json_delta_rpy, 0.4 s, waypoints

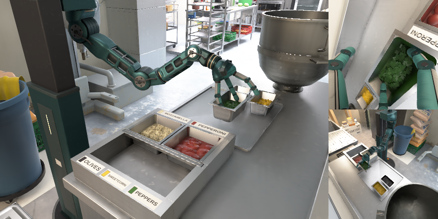R 239 -676 1038, 0 -58 -82, 0 82 -58, 135, tips 0 -80 152, 63 37 156, -64 37 157. Base. Camera -618 -987 1446, 70 54 -46, 61 -79 -1

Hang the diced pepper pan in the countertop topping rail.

{"arm": {"position": {"x": 0.4, "y": 2.8, "z": 2.0}, "rotation": {"roll": 0.3, "pitch": -0.3, "yaw": 0.3}, "grip": 1.00, "index": {"index_x": 29.3, "index_y": 17.2, "index_z": -15.8}, "middle": {"middle_x": -28.7, "middle_y": 16.8, "middle_z": -15.3}}, "base": {"forward": 1.1, "left": 0.0, "turn_left": 0.0}}
